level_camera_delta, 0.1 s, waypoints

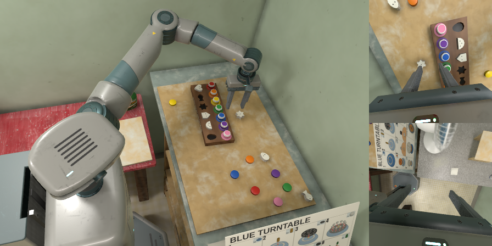R 220 548 -144, 0 100 0, 24 0 -97, 128. L 283 933 785, -1 100 0, -99 -1 -12, 55. Base. Camera 1888, 5 81 59, 100 -6 0

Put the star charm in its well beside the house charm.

R499500500500500500500 L539535507501503499500 B500500500
